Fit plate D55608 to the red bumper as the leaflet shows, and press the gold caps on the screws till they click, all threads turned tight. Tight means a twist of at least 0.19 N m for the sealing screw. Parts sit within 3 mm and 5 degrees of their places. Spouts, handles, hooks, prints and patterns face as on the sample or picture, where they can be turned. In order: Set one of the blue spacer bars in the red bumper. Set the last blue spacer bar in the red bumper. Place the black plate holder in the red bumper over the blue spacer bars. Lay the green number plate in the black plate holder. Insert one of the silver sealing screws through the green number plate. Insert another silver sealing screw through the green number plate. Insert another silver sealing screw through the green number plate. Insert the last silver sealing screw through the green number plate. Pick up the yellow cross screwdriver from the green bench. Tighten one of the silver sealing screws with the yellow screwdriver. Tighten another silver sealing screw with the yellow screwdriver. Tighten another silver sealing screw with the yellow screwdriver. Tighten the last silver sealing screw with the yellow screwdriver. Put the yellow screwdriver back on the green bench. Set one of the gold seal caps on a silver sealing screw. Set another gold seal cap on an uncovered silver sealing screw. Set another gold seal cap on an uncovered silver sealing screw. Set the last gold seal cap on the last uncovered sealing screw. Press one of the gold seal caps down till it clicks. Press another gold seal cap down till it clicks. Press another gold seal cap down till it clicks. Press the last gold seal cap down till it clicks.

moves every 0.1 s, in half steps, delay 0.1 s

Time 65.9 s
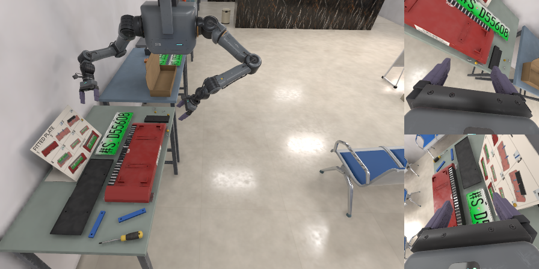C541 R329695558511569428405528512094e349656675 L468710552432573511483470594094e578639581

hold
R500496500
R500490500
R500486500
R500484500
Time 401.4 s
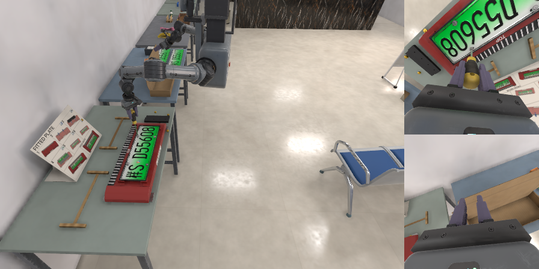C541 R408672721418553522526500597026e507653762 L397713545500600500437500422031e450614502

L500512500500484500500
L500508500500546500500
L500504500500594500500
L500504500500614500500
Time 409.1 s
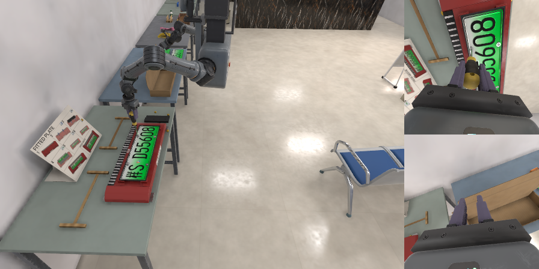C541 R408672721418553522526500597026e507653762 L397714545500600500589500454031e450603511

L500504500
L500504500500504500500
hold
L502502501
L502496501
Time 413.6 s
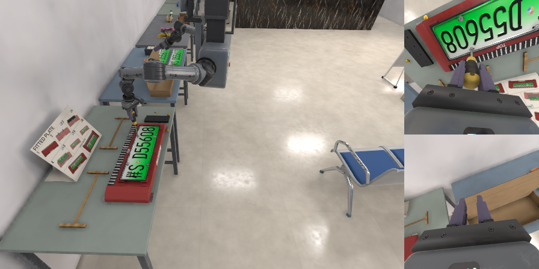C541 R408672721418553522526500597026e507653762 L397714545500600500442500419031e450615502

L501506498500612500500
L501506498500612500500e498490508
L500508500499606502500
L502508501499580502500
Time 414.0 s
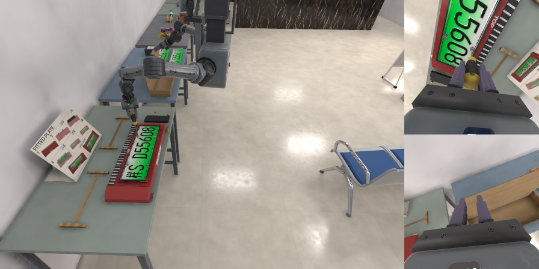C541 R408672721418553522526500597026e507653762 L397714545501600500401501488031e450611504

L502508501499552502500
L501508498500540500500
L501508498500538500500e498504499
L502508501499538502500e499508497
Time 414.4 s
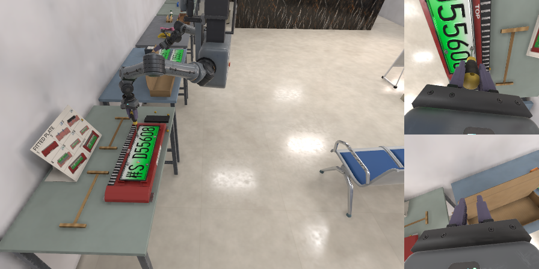C541 R408672721418553522526500597026e507653762 L397714545501600500406500534031e449609505

L502508501499538502500
L500508500500536500500
L500508500500536500500
L502508501499538502500
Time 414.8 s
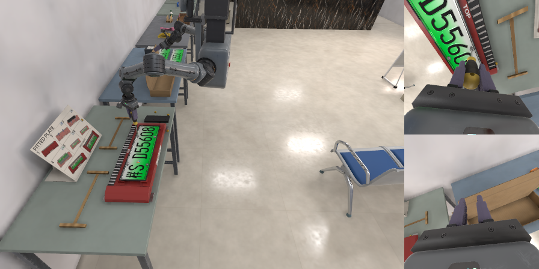C541 R408672721418553522526500597026e507653762 L397714545501600500419500559031e449609506

L503508499499538502500
L501508498500536500500
L501508498500542500500
L502508501499568502500
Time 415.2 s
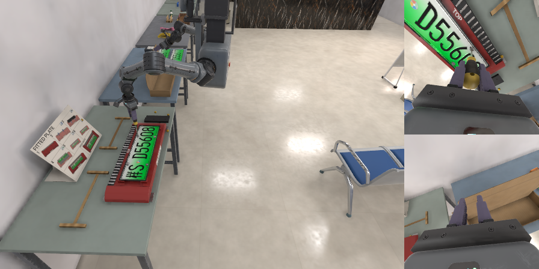C541 R408672721418553522526500597026e507653762 L397714545501600500439500579031e449607507

L502508501499590502500
L502508501499578502500
L502508501500554500500e499498502
L500508500500540500500
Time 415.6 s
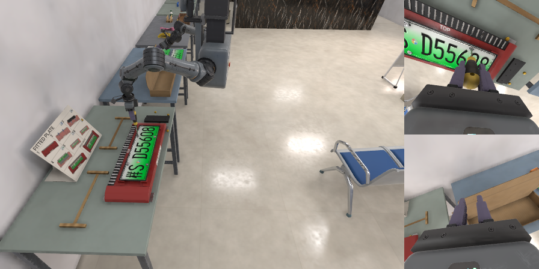C541 R408672721418553522526500597026e507653762 L397714545500600500489500599031e449604510

L501508498500536500500e499504497
L503508499499536502500e501510489
L502508501499542502500e500510491
L502508501500568500500
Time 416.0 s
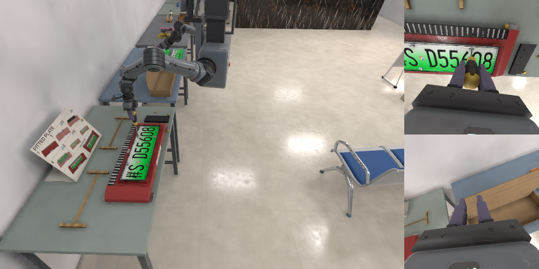C541 R408672721418553522526500597026e507653762 L397714545501600500518500598031e449605509

L500508500500590500500e498502499
L503508499499562502500e500510491
L503508499501522503500
hold
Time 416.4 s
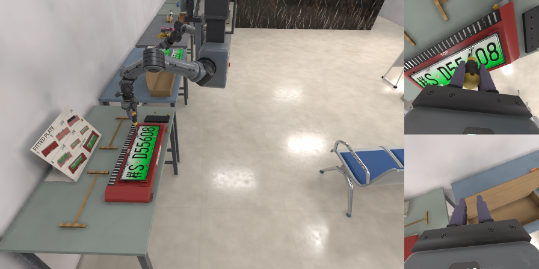C541 R408672721418553522526500597026e507653762 L397714545500600500563500578031e449605509

hold
L500508500500524500500
L500508500500550500500
L502508501499558502500
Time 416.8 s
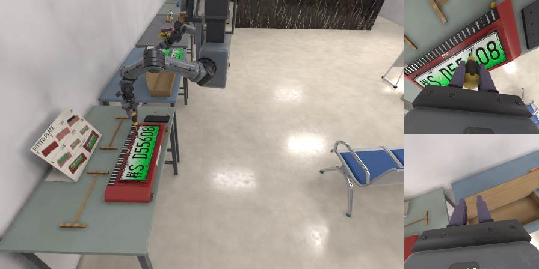C541 R408672721418553522526500597026e507653762 L397714545501600500570500572031e449605509

L504508502499558502500e498508495
L502508501499560502500e497512492
L501508498500558500500e498502499
L500500500500488500500
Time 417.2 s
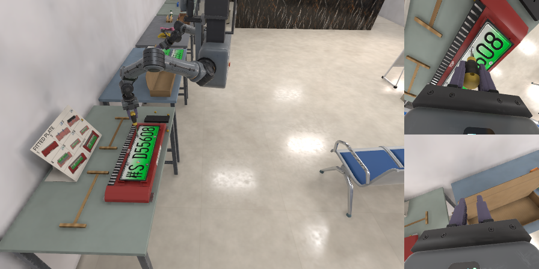C541 R408672721418553522526500597026e507653762 L397715545500600500593500536031e449604509

hold
hold
hold
hold
L500504500500518500500
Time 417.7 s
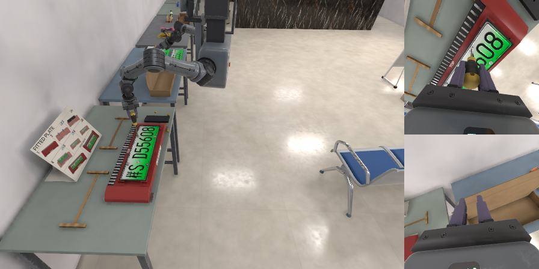C541 R408672721418553522526500597026e507653762 L397714545500600500591500541031e449605509

L500508500500534500500
L503508499500536500500
L503508499500530500500e501502498
L503508499499520502500e501508494
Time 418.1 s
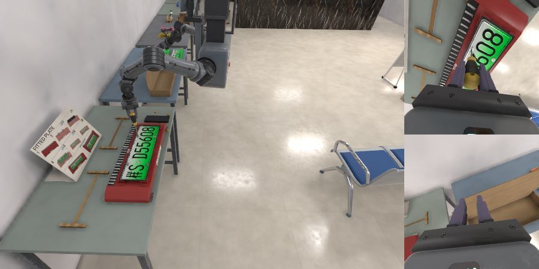C541 R408672721418553522526500597026e507653762 L397715545501600500597499523031e449604510

hold
hold
L501508498500504500500
hold
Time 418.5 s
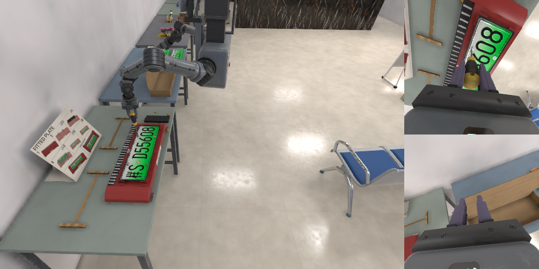C541 R408672721418553522526500597026e507653762 L397715545500600500599500516031e449604509

hold
L502504501
L503500499499502502500
L502494496499496502500
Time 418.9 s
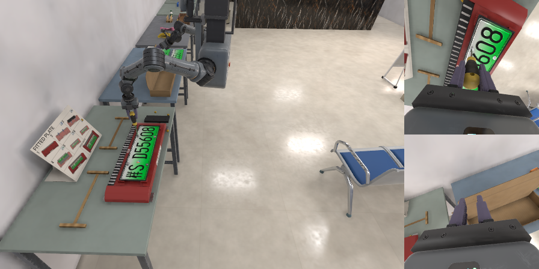C541 R408672721418553522526500597026e507653762 L397715545500600500599500516031e449604509

L501488494500486500500
L498484486498466499500
L497486479500446500500
L499492470500428500500
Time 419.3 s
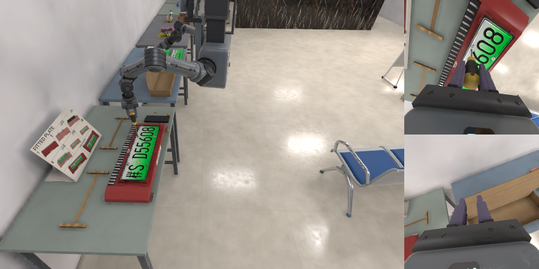C541 R408672721418553522526500597026e507653762 L397712543500600499594500534031e451604508

L500496464500414500500
L498498463500406500500
L498498463500404500500e513526469
L498498463500402500500
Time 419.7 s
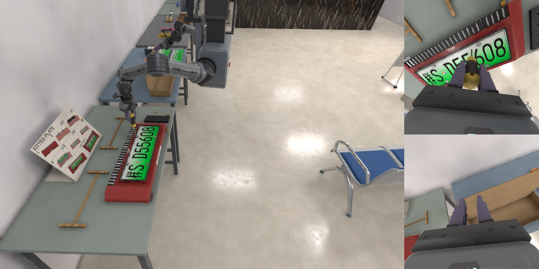C541 R408672721418553522526500597026e507653762 L397711535500600500553500585031e454607502

L501500462500402500500
L501500462499404502500
L501500462498404499500
L499498462500402500500
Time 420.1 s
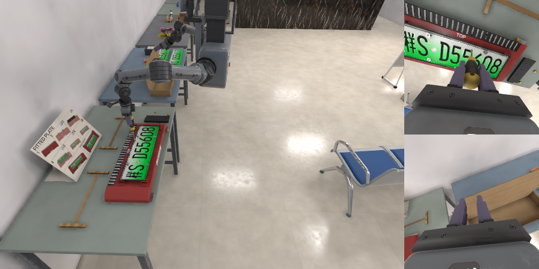C541 R408672721418553522526500597026e507653762 L397711527500600500482500598031e457612496

L498498463500402500500e513524478
L501500462500402500500e513518482
L501500462498404499500e512504490
L498498463498404499500e512506490
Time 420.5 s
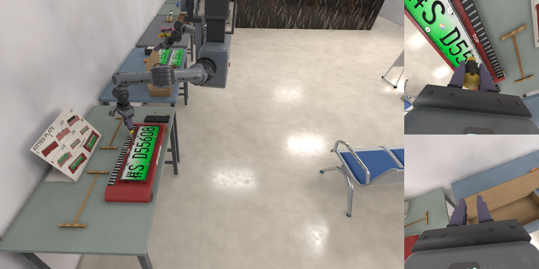C541 R408672721418553522526500597026e507653762 L397711519500600500419500559031e461616492

L498498463500402500500e511502492
L501500462500402500500e513500491
L500498464499404502500e512506490
L498498463499402502500e510500494
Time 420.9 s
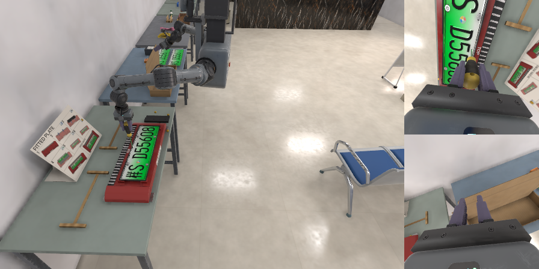C541 R408672721418553522526500597026e507653762 L397711510500600500401500489031e463617490

L500498464500402500500e507500495
L500498464500404500500e507500495
L500500464500404500500e506500496
L499498462500402500500e506502496
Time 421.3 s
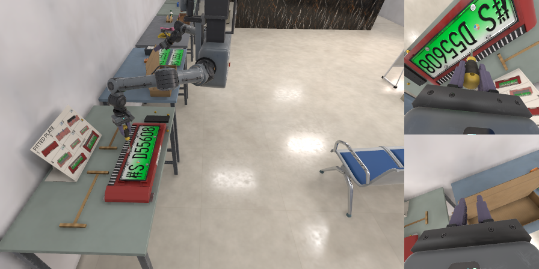C541 R408672721418553522526500597026e507653762 L397710502500600500434500425031e465617488

L498498463500402500500e506500496
L498498463500404500500e504504496
L498498463500404500500e504502497
L500500464500402500500e504502497
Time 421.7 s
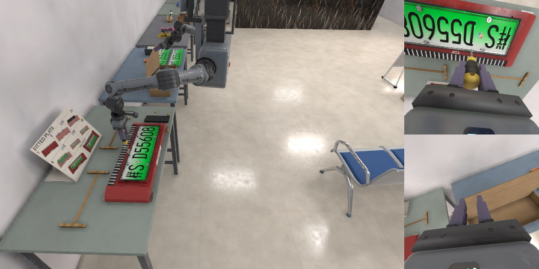C541 R408672721418553522526500597026e507653762 L396710494500600500502500400031e466618487

L500498464499404502500e505508494
L499500466500408500500
L498502468500414500500
L498504472500430500500
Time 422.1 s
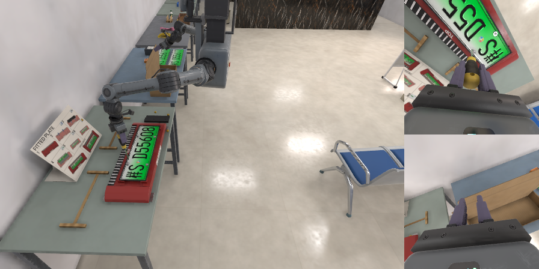C541 R409672721418553522526500597026e507653762 L396710486500600500567500426031e467620486

L499504479500450500500
L501504489500470500500
L500504496499486502500
hold
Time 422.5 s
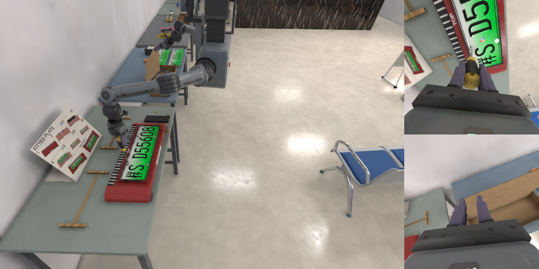C541 R408672721418553522526500597026e507653762 L396711483500600500588500453031e467622486

L500500500500498500500
hold
hold
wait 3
L496502500500502500500
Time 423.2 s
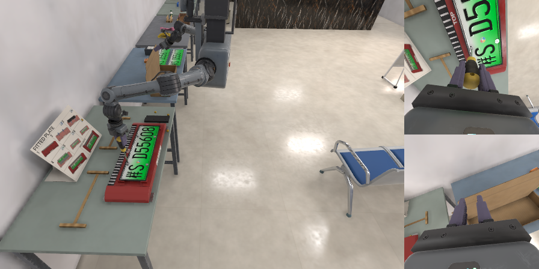C541 R408672721418553522526500597026e507653762 L396711483500600500589500454031e468622485

L496504500
L497506501501502498500
L500508500501510498500
L500506500500550500500
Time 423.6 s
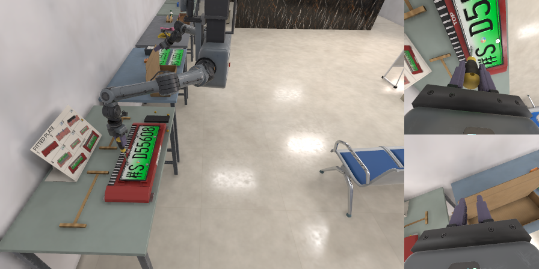C541 R408672721418553522526500597026e507653762 L396713483501600500588500452031e466622486

L500506500500592500500
L500504500500612500500
L500502500500616500500
L500502500500616500500
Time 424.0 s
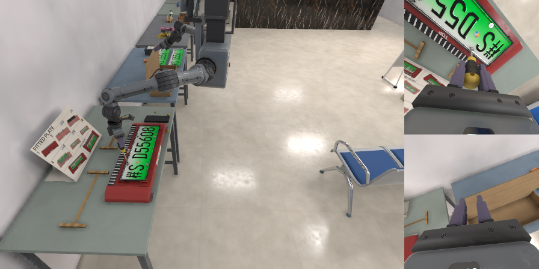C541 R408672721418553522526500597026e507653762 L396713483501600500537500407031e466619487

L501502498500616500500
L501504498502616501500
L500504500500616500500
L500504500499616502500
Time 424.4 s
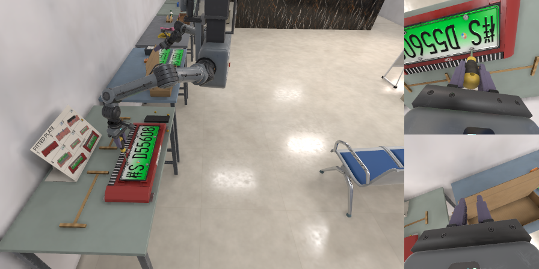C541 R408672721418553522526500597026e507653762 L396713482501600501452501412031e465615490

L500504500499616502500
L500504500499616502500
L500504500499618502500
L500504500500618500500
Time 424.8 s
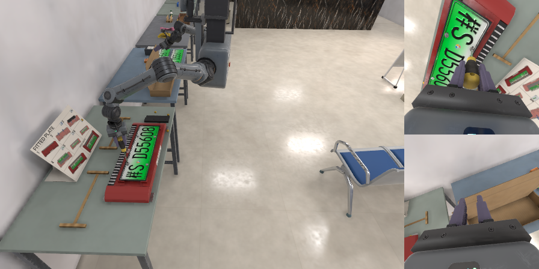C541 R408672721418553522526500597026e507653762 L396713482501600500402501482031e463609494

L499504502500616500500
L499504502499616502500
L499504502499616502500
L499504502500616500500
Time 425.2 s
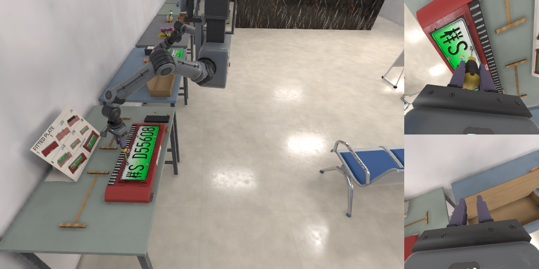C541 R408672721418553522526500597026e507653762 L396713482501600500424500565031e460603499

L499504502500616500500
L499504502500616500500e493492514
L499504502502618501500e499500502
L500504500502616501500e501500498
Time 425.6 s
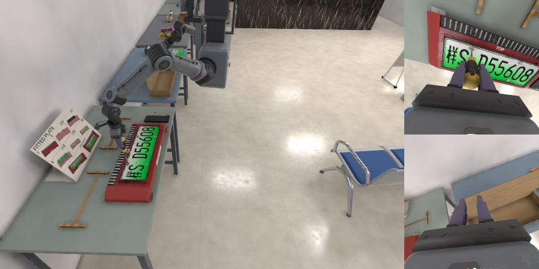C541 R408672721418553522526500597026e507653762 L395713482501600500502500600031e457600505

L502504501502616501500e501500498
L501504503500616500500e500500500
L501504503500616500500e501502498
L502504501502616501500e502502496
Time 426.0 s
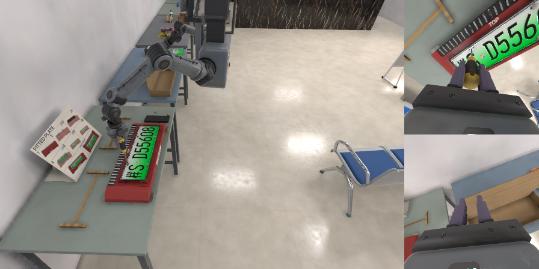C541 R408672721418553522526500597026e507653762 L395713483501600500579500561031e457599505

L502504501502608501500
L500504500500568500500
L499504502
L500504500500504500500
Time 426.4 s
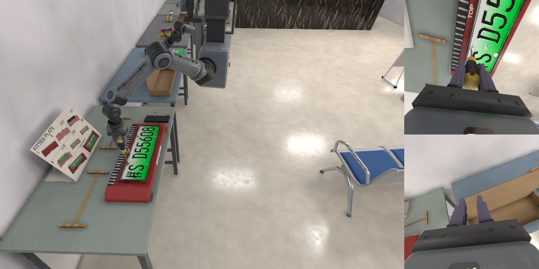C541 R408672721418553522526500597026e507653762 L395713482501600500600499503031e456598507

hold
hold
L501498503e506502492
L501492503500492500500e513504484
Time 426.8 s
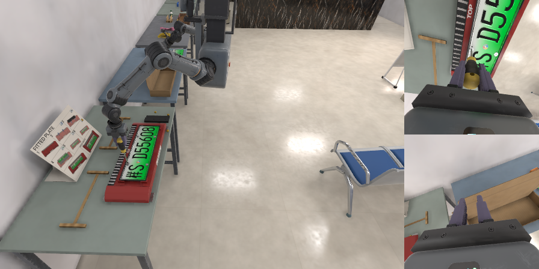C541 R408672721418553522526500597026e507653762 L395713482501600500600499502031e456598507

L500490500500452500500e518512473
L498494499500406500500e517522466
L498500499500386500500
L498500499500384500500
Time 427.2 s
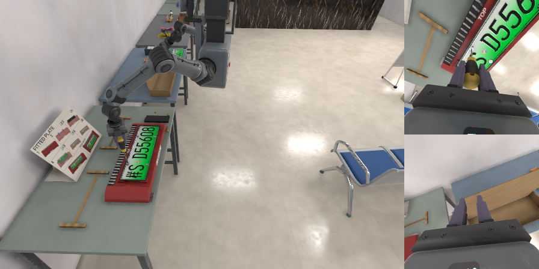C541 R408672721418553522526500597026e507653762 L396712483501600500588499548031e460601502

L499498497498384499500
L500498500498382499500
L500500500498384499500
L501500498500384500500
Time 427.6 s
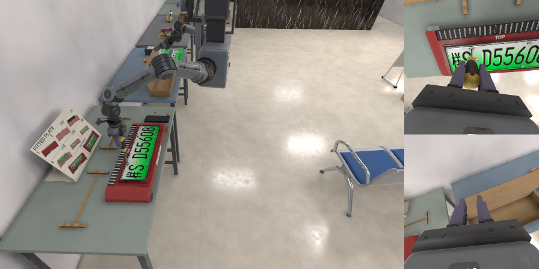C541 R408672721418553522526500597026e507653762 L395712483501600500518500598031e462607496

L501500498499382502500
L500500500498382499500
L500500500500384500500
L500500500500384500500
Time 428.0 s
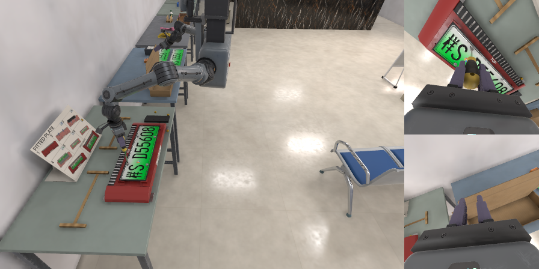C541 R409672721418553522526500597026e507653762 L396712482501600500435501576031e464612491

L500500500500382500500
L500500500500382500500
L502500501498384499500
L502500501500384500500
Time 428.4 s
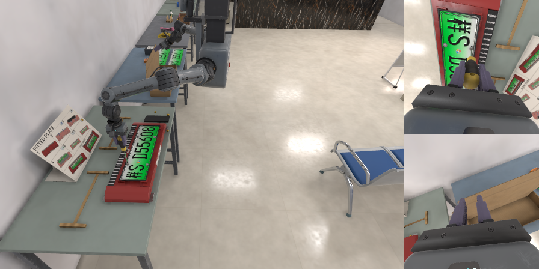C541 R408672721418553522526500597026e507653762 L396712482500600500400500496031e466618488

L500500500500382500500
L500500500500382500500e499508497
L499498502500384500500e499496502
L499500502500384500500
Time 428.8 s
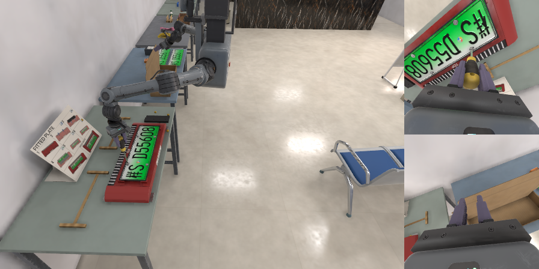C541 R408672721418553522526500597026e507653762 L396712482500600500440500420031e466621486

L500500500500382500500e499498502
L500502500500390500500
L499504502500432500500
L500510500500484500500
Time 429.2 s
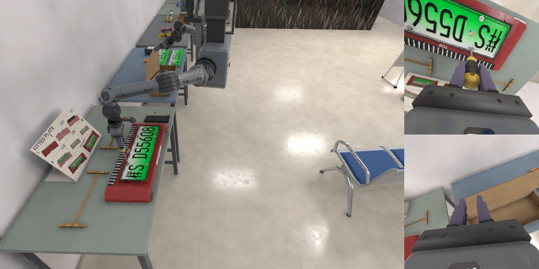C541 R408672721418553522526500597026e507653762 L396712483500600500518500402031e466621487

L500508500500546500500
L500504500500594500500
L500504500500614500500
L501504498500618500500
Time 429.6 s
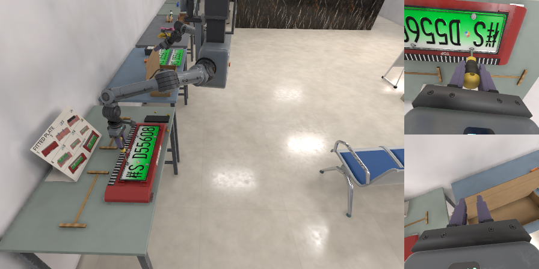C541 R408672721418553522526500597026e507653762 L396713482501600500475500403031e466620487

L501504498500618500500
L501504498499618502500
L500504500499618502500e499486506
L500504500499618502500
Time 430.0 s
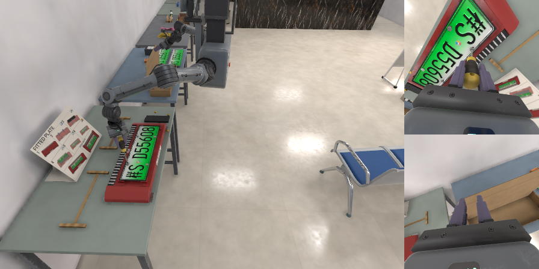C541 R408672721418553522526500597026e507653762 L396714482500600500409501459031e465615490

L498504499500618500500
L498504499500618500500
L500504500499618502500
L500504500499618502500
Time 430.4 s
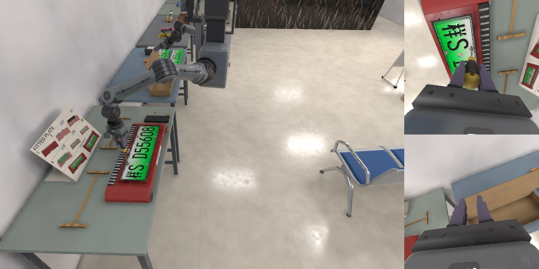C541 R408672721418553522526500597026e507653762 L396714482501600500411501545031e463610493

L500504500499618502500
L499504502499618502500
L499504502499618502500
L499504502500618500500
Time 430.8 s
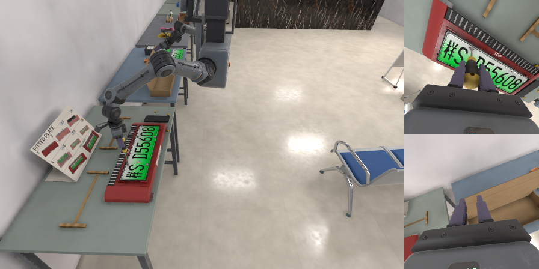C541 R408672721418553522526500597026e507653762 L396714482501600500479500598031e461604498

L499504502500618500500
L499504502500618500500
L502504501501618503500e493492514
L502504501501618503500e501500498
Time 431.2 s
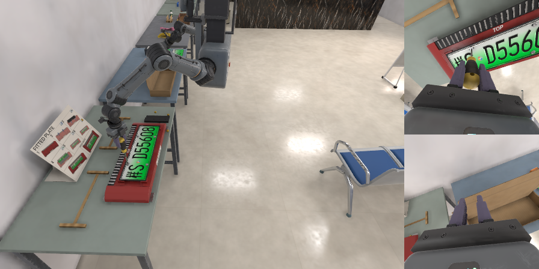C541 R408672721418553522526500597026e507653762 L395714482501600500563499578031e457599506

L501504503500618500500e503502495
L499504502500610500500
L500504500500568500500
L500504500500524500500
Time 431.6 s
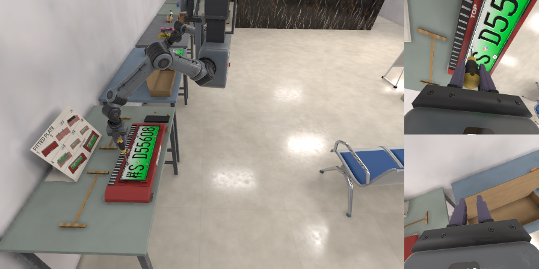C541 R408672721418553522526500597026e507653762 L395714482501600500600499507031e456599507

hold
hold
L502496501499500502500e509500491
L502492501499492502500e515504483
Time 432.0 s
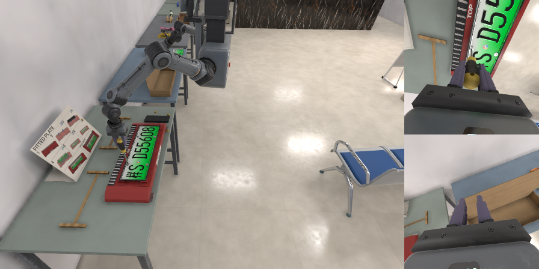C541 R408672721418553522526500597026e507653762 L395714483501600500600499502031e456598507

L500490500500452500500e518512473
L498494499500406500500
L498498499500386500500
L498502499500384500500
